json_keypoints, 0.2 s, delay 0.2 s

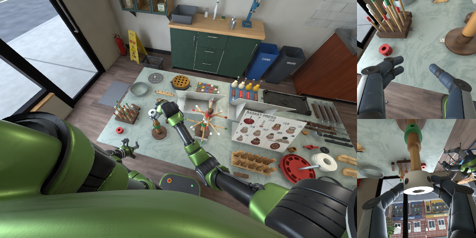R 496 268 332, 0 65 -76, -100 2 2, 50, tips 0 -31 144, 12 36 146, -12 35 147. L 326 428 130, 71 23 -66, 7 -96 -26, 52, tips 0 35 145, 12 -34 147, -12 -34 146. Base. Camera 98 15 1009, 49 10 -87, 20 -98 0
{"right": {"points": [496.3, 189.9, 423.7, 531.0, 267.0, 331.7, 461.1, 268.5, 333.1], "thumb": [0.0, -31.4, 144.3], "index": [11.5, 36.1, 146.0], "middle": [-11.5, 35.2, 146.5]}, "left": {"points": [240.3, 401.0, 209.5, 328.4, 393.7, 120.7, 323.7, 463.2, 139.6], "thumb": [0.0, 35.2, 145.2], "index": [11.5, -34.3, 146.9], "middle": [-11.5, -33.7, 146.1]}, "base": [0.0, 0.0, 0.000]}

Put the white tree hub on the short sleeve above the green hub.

{"right": {"points": [496.3, 189.9, 369.1, 523.7, 267.2, 277.2, 468.4, 268.3, 278.3], "thumb": [0.0, -4.3, 135.2], "index": [11.5, 14.9, 141.8], "middle": [-11.5, 5.3, 137.6]}, "left": {"points": [240.2, 400.9, 209.4, 328.3, 393.8, 120.7, 323.6, 463.1, 139.6], "thumb": [0.0, 34.4, 145.4], "index": [11.5, -34.2, 147.0], "middle": [-11.5, -33.9, 146.1]}, "base": [0.1, 0.0, 0.000]}
